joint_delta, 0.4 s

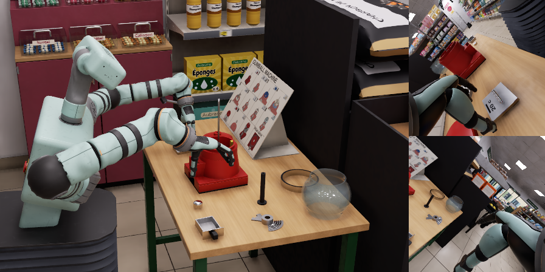R joints 71 127 -29 126 126 -57 47, 468 -307 323, 20 13 -97, 96 16 22, 81, tips 13 -10 103, 18 89 104, 3 90 105. L joints 33 77 -5 77 144 -105 -42, 506 464 58, 0 0 -100, -27 96 0, 47, tips 13 1 104, 13 -80 105, 5 -36 63. Torso joints 117. Base. Camera 249 -1639 1037, 14 90 -42, 99 -15 0

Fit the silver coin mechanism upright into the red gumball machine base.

R499499501500500500500500t500500500i500500500m500500500 L513478487480484495482501t500500500i500499501m500500500
